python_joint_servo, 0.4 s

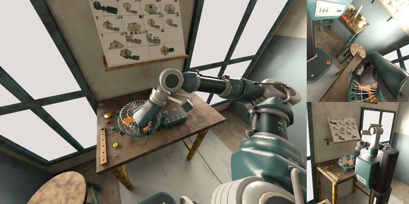R joints 92 64 -81 128 121 -68 -39, 295 -86 140, 1 1 -100, -19 98 0, 2, tips 17 35 124, 16 58 125, 7 45 63, -10 43 56, -22 42 51. Torso joints 562. Base. Head -21 43. Camera 69 -33 498, 71 -26 -66, -36 -93 -2
arm.servo_j([1.598, 1.118, -1.420, 2.242, 2.115, -1.193, -0.673])
arm.gripper.move(0.002)
arm.move_thumb(0.017, 0.035, 0.124)
arm.move_index(0.016, 0.058, 0.125)
arm.move_middle(0.007, 0.045, 0.063)
arm.move_ring(-0.010, 0.043, 0.056)
arm.move_little(-0.022, 0.042, 0.051)
torso.move(0.562)
base.move(0.000, 0.000, 0.000)
head.move(-0.364, 0.759)

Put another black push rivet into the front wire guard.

arm.servo_j([1.592, 1.121, -1.422, 2.248, 2.111, -1.187, -0.672])
arm.gripper.move(0.000)
arm.move_thumb(0.018, 0.051, 0.118)
arm.move_index(0.019, 0.042, 0.119)
arm.move_middle(0.006, 0.045, 0.063)
arm.move_little(-0.021, 0.041, 0.052)
